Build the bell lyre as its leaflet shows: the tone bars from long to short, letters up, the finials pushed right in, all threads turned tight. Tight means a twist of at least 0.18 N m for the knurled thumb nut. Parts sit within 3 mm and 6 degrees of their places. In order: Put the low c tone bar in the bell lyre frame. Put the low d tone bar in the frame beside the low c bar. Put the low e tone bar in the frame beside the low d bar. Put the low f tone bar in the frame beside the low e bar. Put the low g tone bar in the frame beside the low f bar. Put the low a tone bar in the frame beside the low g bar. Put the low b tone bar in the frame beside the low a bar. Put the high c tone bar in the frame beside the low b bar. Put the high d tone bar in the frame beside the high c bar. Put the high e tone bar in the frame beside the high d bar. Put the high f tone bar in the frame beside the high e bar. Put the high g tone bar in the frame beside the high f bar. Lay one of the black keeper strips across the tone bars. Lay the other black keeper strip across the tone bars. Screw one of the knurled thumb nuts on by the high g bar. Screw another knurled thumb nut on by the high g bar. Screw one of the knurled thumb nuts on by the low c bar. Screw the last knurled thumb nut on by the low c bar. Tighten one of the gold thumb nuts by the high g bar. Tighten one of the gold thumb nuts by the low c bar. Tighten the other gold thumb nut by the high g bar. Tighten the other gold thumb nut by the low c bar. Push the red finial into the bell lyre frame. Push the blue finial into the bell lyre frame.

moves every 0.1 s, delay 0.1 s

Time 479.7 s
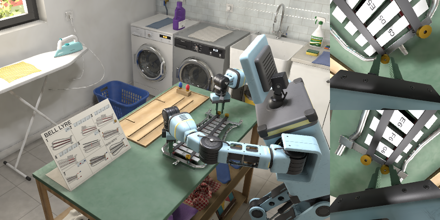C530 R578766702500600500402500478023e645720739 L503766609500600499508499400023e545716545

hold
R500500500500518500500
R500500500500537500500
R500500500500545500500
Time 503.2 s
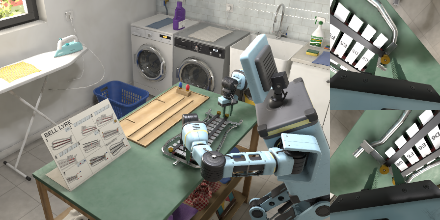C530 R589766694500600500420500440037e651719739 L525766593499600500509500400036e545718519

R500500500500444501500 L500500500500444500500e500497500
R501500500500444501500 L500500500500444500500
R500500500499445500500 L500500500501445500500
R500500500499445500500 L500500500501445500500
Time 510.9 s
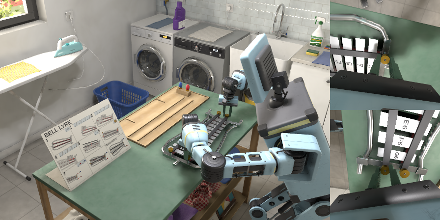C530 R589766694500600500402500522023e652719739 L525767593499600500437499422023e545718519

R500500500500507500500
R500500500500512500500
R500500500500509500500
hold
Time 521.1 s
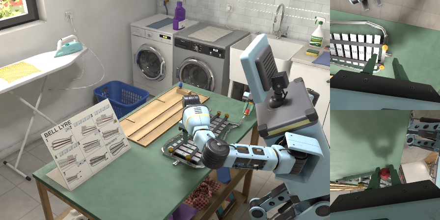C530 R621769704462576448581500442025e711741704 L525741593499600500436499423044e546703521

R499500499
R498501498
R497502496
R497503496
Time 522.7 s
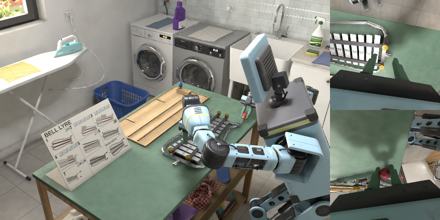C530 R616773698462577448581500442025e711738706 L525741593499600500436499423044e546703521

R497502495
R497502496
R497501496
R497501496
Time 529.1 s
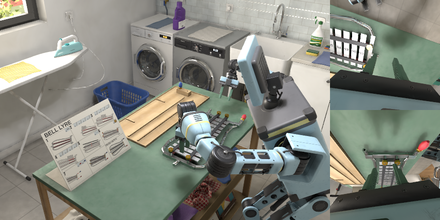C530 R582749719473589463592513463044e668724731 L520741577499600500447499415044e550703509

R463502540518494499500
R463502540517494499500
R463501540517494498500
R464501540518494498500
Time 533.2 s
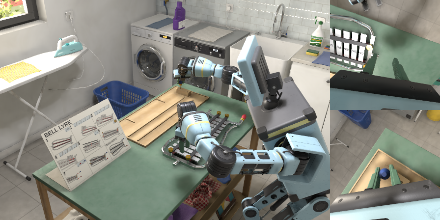C530 R521757792491587548599501515025e594715731 L520741577499600500447499415044e550703509

R526486475482509510500
R536495467479511511500
R540500464477511511500
R540503463476511509500
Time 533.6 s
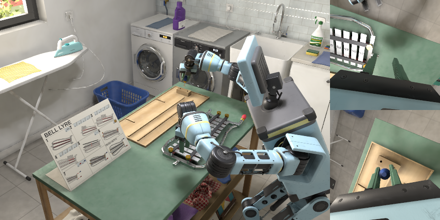C530 R533750781482595525598519497025e615714738 L520741577499600500447499415044e550703509

R540503463476512508500
R540503463475512507500
R541502463475512506500
R541502463474511504500
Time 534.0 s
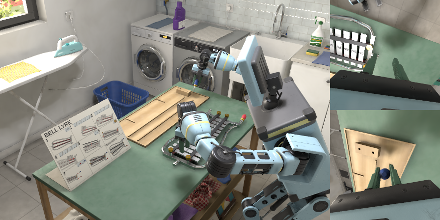C530 R549751767474596499594525476025e632716740 L520741577499600500447500415044e550703509

R540501463474511503500e545507494
R540501463474511502500e544510491
R540502463474510500500e543511488
R538510467476508499500
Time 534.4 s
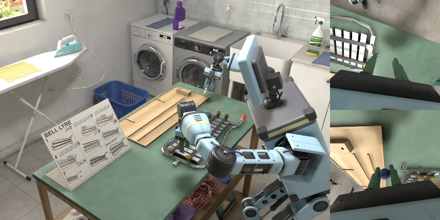C530 R566751752466589469587517453025e653719737 L520741577499600500447499415044e550702509

R531522473481506499500
R520533479487505499500
R506539486
R496532490e502506499
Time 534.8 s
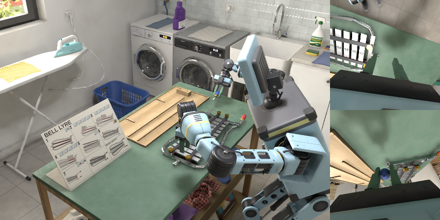C530 R580762739463577448581500442025e668722732 L520741577499600500447499415044e550702509

R493519490500500500500
R495507492
R498501496
hold
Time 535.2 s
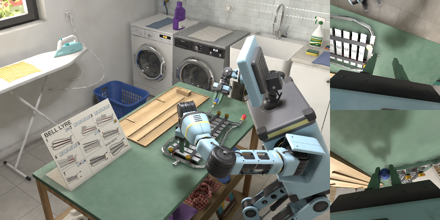C530 R577769735463577448581500442025e667724732 L520741577499600500447499415044e550703509

hold
R499500499
R498501498
R497502496
R496503496
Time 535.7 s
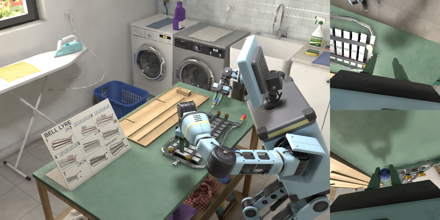C530 R577770735463577448581500442025e667723732 L520741577499600500447499415044e550703509

R496502496
R497502496
R497502496
R497502496
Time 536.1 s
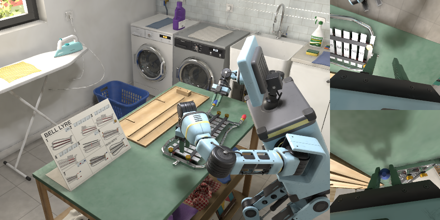C530 R575771733463577448581500442025e666723732 L520741577499600500447499415044e550703509

R497502495
R497502495
R497502496
R497502496
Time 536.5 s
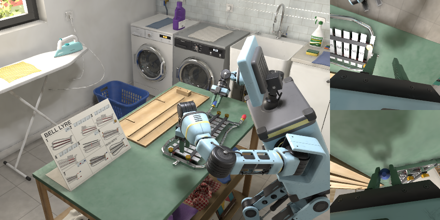C530 R574772731463577448581500442025e666723732 L520741577499600500447499415044e550703509

R497502496
R497502496
R497502496
R497502496
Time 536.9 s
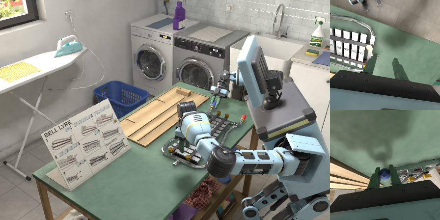C530 R572772729463577448581500442025e665723733 L520741577499600500447499415044e550703509

R497502496
R496502496
R496502496
R497502496
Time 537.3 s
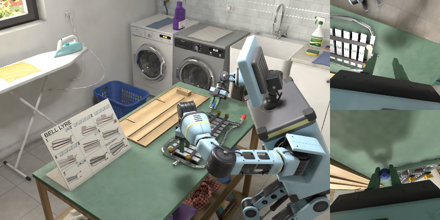C530 R571773727463577448582500442025e664723733 L520741577499600500447499415044e550703509

R497502496
R497501496
R500500500
hold
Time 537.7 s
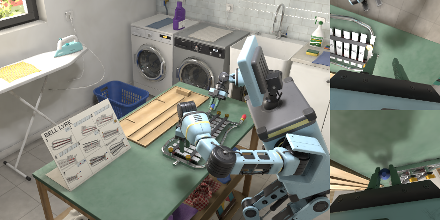C530 R570774726463577448581500442025e664723733 L520741577499600500447499415044e550703509

hold
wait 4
R499500499
R497501497
R496502495
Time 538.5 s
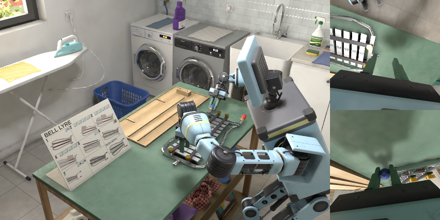C530 R570774726463577448581500442025e664723733 L520741577499600500447499415044e550703509

R495503493
R499500500
hold
hold
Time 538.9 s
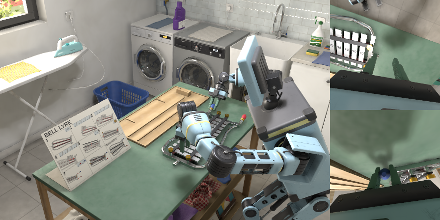C530 R570774726463577448582500442025e664722733 L520741577499600500447499415044e550703509

R499500499
hold
hold
R500500500
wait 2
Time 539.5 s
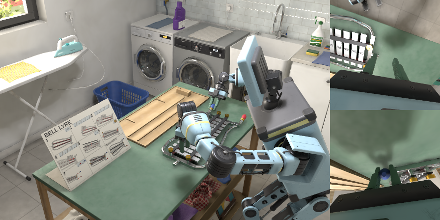C530 R570774726463577448581500442025e664722733 L520741577499600500447499415044e550703509

hold
R500500500500500500535
hold
hold
hold
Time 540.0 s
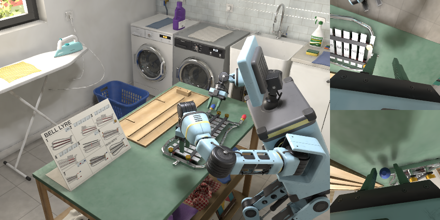C530 R570774726463577448581500442055e664722733 L520741577499600500447499415044e550703509

hold
R501497502
R504492505
R508482510
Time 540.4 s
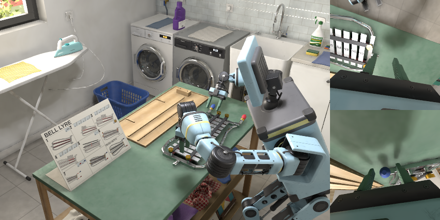C530 R571772727463577448581500442060e664722733 L520741577499600500447499415044e550703509

R511470516
R512461517
R509457514e502500499
R506456509
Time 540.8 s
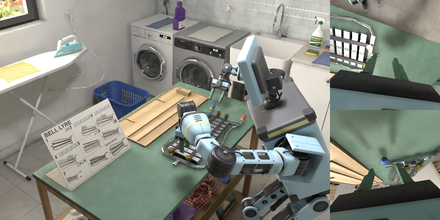C530 R576757734463577448581500442060e666721732 L520741577499600500447499415044e550703509

R503454505
R502459503
R501466502
R500478501499500500500
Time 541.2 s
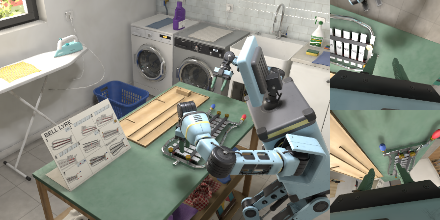C530 R577741736463577449581500442060e665719733 L520741577499600500447499415044e550703509

R500491500
hold
hold
hold
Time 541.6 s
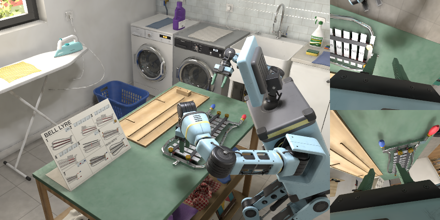C530 R577737736463577448581499442060e664718733 L520741577499600500447499415044e550703509

hold
hold
hold
hold
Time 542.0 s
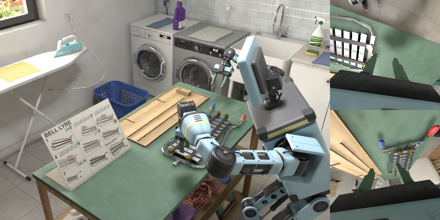C530 R577737736463577448581499442060e664718733 L520741577499600500447499415044e550703509

hold
hold
hold
hold
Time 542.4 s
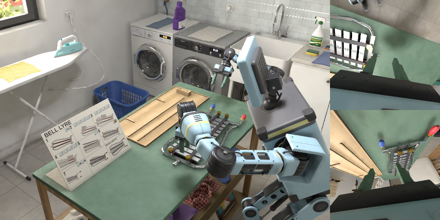C530 R577737736463577448581499442060e664718733 L520741577499600500447499415044e550703509

done
